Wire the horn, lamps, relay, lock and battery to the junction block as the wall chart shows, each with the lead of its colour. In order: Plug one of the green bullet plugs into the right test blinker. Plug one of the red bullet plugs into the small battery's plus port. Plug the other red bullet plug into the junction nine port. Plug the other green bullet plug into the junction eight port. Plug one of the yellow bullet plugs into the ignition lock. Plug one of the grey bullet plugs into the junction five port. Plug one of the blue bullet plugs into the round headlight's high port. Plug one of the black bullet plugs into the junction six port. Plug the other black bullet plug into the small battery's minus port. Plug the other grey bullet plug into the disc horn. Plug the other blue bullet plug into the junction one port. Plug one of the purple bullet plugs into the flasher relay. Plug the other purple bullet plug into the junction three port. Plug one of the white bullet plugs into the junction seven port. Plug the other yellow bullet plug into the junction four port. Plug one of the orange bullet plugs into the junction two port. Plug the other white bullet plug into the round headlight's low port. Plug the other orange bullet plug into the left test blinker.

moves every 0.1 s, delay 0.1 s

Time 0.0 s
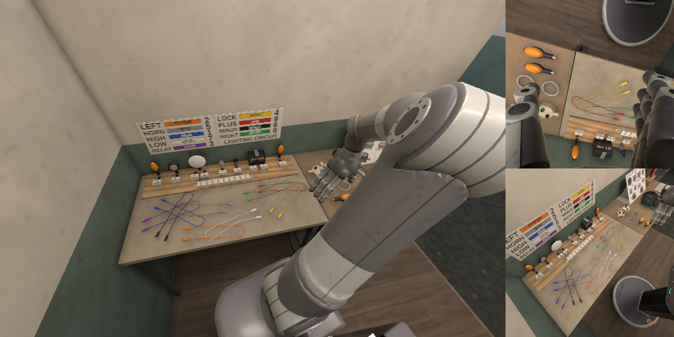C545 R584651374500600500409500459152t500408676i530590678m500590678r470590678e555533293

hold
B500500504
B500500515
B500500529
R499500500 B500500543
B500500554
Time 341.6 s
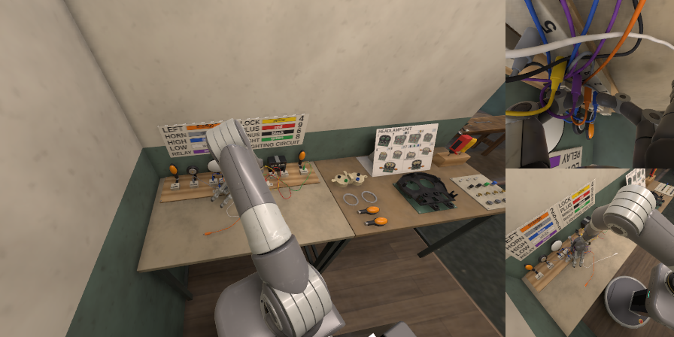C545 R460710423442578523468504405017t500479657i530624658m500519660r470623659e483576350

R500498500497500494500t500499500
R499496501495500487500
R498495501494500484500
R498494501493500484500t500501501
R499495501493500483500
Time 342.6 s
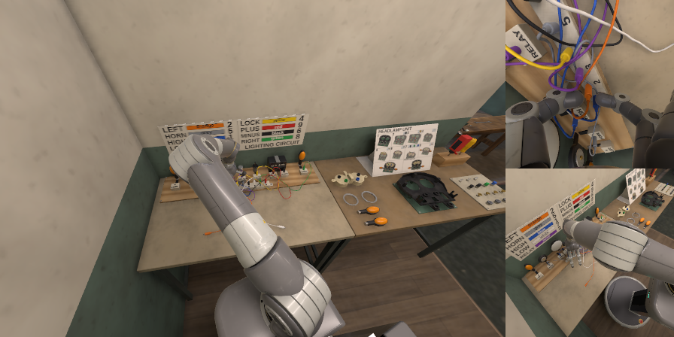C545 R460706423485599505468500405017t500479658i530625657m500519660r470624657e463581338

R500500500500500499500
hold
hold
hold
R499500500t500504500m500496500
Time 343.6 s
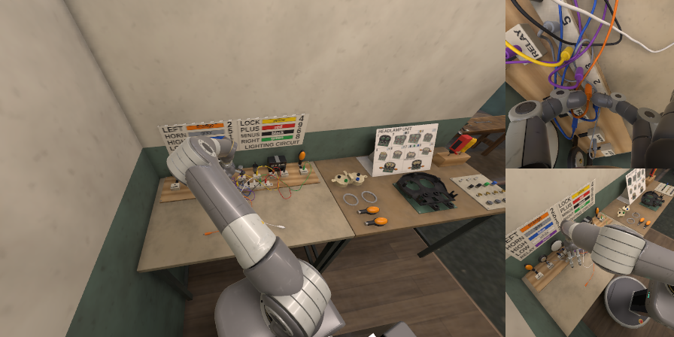C545 R460706423487599505468500405005t500484658i530625657m500512660r470624657e461583338

Rt500504500m500495500
Rt500500499m500499500
Rt500503497i500497502m500494496r500498501
R501501500t500509493i500494505m500485489r500495504
R501503500t500514490i500493506m500477483r500493506
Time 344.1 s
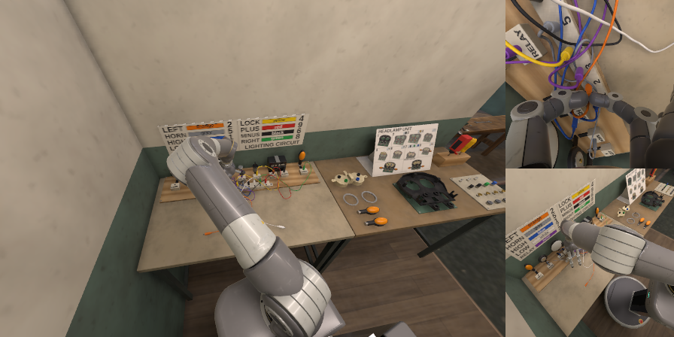C545 R460706423487599505468500405000t500486658i530623658m500509660r470623658e461582338

R501505499t500516490i500492506m500476483r500492506
R501507499i500492506r500492506
R501509498i500492506r500492506
R501510498i500492505r500492505
R501511498i500492505r500492505
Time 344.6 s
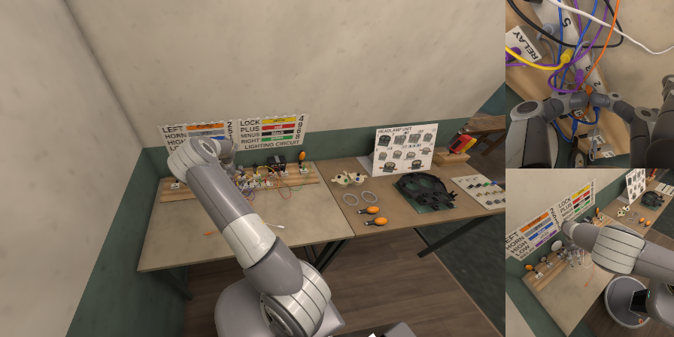C545 R460707423487599505468501405000t500486658i530612667m500509660r470612667e461583338

R501513498i500492505r500492505
R501514498i500492505r500492505
Ri500492505r500492505
R501514497
hold
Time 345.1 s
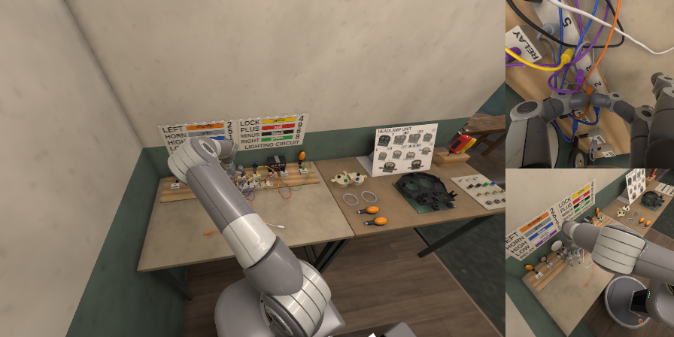C545 R460707424486599506468501405000t500487657i530600674m500510659r470600674e461583339

R500509498
R500504499
hold
R500504499
hold
hold
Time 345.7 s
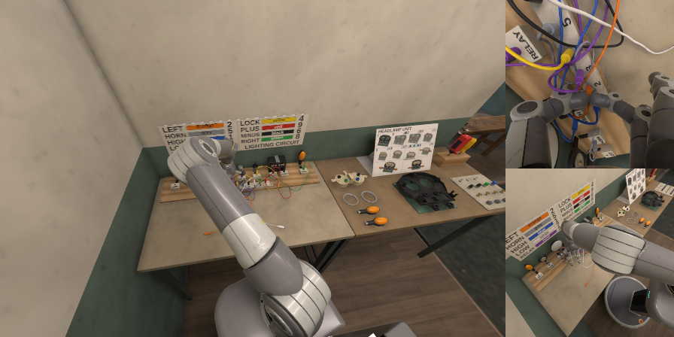C545 R460707423487599505468501405000t500486657i530598676m500509660r470598676e461583338

R500500500500500500500
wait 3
Rt500515491i500501499m500477484r500502499
Rt500508495i500510494m500487491r500511494
Rt500498498i500520487m500502497r500519487
Rt500493500i500519488m500509500r500518488
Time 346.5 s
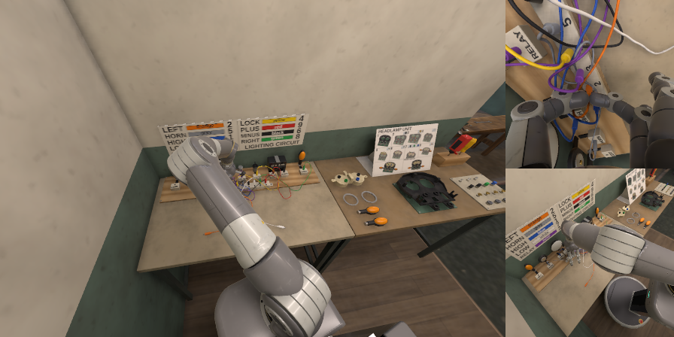C545 R460707423487599505468501405000t500487658i530600674m500509660r470601674e461583338

Rt500492500i500516489m500511500r500513491
Ri500510491m500509502r500511491
Rm500503501
Ri500505496r500505496
R501499500
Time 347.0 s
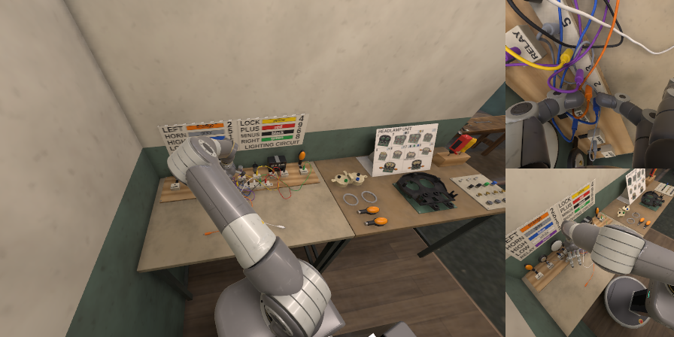C545 R460707423487599505468501405016t500479658i530620661m500519660r470621661e461583338

R502496499t500500501
R504488500499500500500
R506475502499500499500t500501500
R513469499498500496500
R525473488496498489500
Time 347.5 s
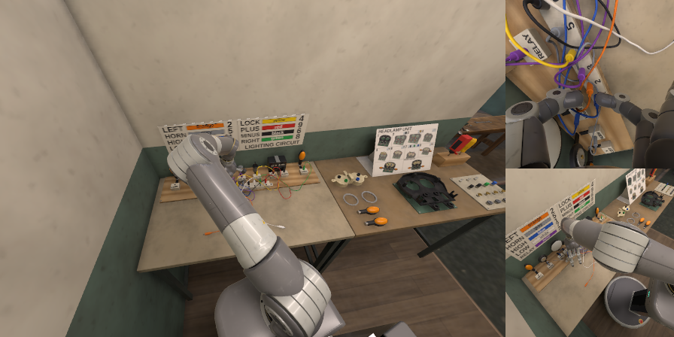C545 R462701423487599504468500405016t500479658i530623658m500519660r470625657e462580337

R535483476494497483500
R540498467493497480500
R542509463492497478500
R542513461491497477500
R541514461490497477500
